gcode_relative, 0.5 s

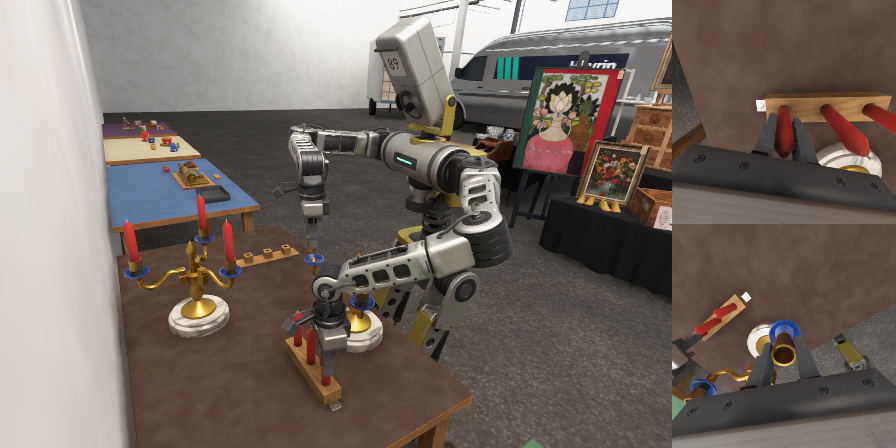R 411 53 1006, -2 2 -100, -25 -97 -2, 28. L 471 321 838, 1 0 -100, -10 -100 0, 20. Base. Camera 703 873 1418, -37 -85 -38, -92 39 4

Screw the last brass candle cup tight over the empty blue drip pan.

T1 G91 G1 X-1.9 Y0.7 Z-8.9 A0.0 B0.0 C0.0 S20.5
T2 G91 G1 X0.0 Y0.0 Z0.0 A0.0 B0.0 C0.0 S16.3
